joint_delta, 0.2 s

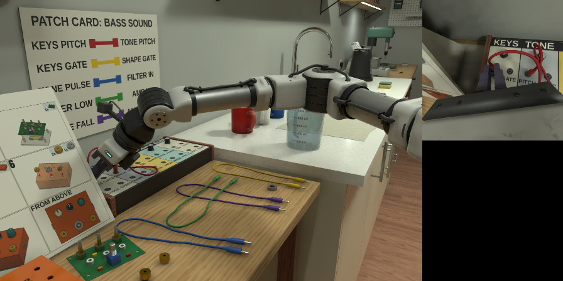R joints 44 96 -94 93 68 -49 40, 934 75 37, 66 23 -71, 33 -94 1, 9. Torso joints 614. Base. Camera 339 546 342, 50 -81 -30, -85 -52 0

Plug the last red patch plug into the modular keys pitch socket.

R497502503495511494493491 B500500500
